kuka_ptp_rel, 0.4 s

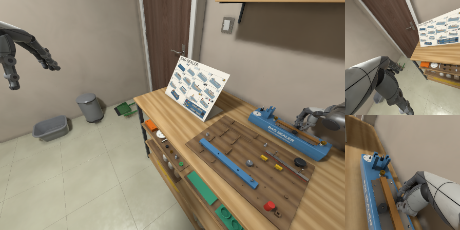R joints 45 87 -62 91 66 -37 42, 662 -615 82, 4 -1 -100, 98 -19 4, 12, tips 16 35 134, 27 64 136, 6 64 135, -11 47 60. L joints 47 112 -13 130 102 -76 48, 473 398 414, 0 0 -100, -100 0 0, 104, tips 9 10 133, 25 -112 135, 6 -113 135, -11 -113 131. Torso joints 661. Base. Camera 138 4 569, 76 5 -65, 6 -100 0

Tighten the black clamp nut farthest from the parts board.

R: PTP_REL {A1 2.18, A2 -1.29, A3 2.94, A4 -8.81, A5 32.14, A6 0.26, A7 -47.53}
R: GRIP(26.9)
R: SET_thumb({thumb_x -1.1, thumb_y -8.0, thumb_z -0.1})
R: SET_index({index_x 0.2, index_y 10.7, index_z -0.6})
R: SET_middle({middle_x 0.0, middle_y 8.9, middle_z 0.0})
R: SET_ring({ring_x 0.0, ring_y -2.1, ring_z 4.0})
L: PTP_REL {A1 0.04, A2 -0.19, A3 0.12, A4 0.01, A5 -0.07, A6 -0.24, A7 0.10}
